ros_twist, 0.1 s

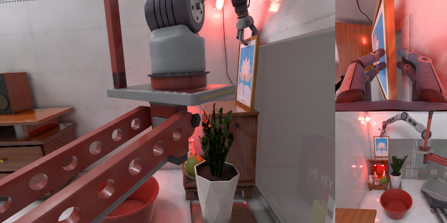R 1131 118 988, 48 -5 -87, 58 -73 36, 27, tips 18 -21 147, 18 22 147, -18 21 146, -18 -21 147. Base. Camera -131 -363 862, 71 67 -22, 67 -74 -6

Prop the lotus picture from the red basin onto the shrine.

twist: {linear: {x: 0.008, y: -0.009, z: 0.027}, angular: {x: 0.00, y: 0.00, z: 0.00}}
gripper: {position: 0.026}
thumb: {thumb_x: 0.000, thumb_y: 0.000, thumb_z: 0.000}
index: {index_x: 0.000, index_y: 0.000, index_z: 0.000}
middle: {middle_x: 0.000, middle_y: 0.000, middle_z: 0.000}
ring: {ring_x: 0.000, ring_y: 0.000, ring_z: 0.000}
cmd_vel: {linear: {x: 0.000, y: 0.000}, angular: {z: 0.00}}
